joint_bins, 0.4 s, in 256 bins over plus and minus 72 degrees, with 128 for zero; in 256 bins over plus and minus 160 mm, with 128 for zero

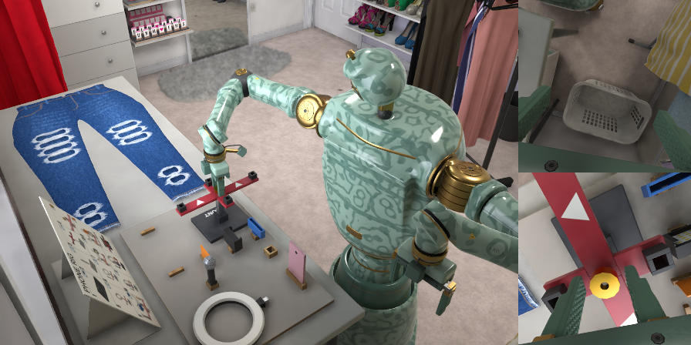R joints 34 89 -30 127 118 -104 88, 360 -399 166, 0 0 -100, 29 96 0, 43. L joints 107 78 -77 138 152 -128 107, 334 308 286, 0 0 -100, 0 100 0, 110. Torso joints 270. Base. Camera 1017 596 1144, -51 -61 -61, -76 65 -2

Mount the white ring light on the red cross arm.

135 128 133 129 142 114 136 99 128 128 128 128 128 128 128 255 128 128 128 128
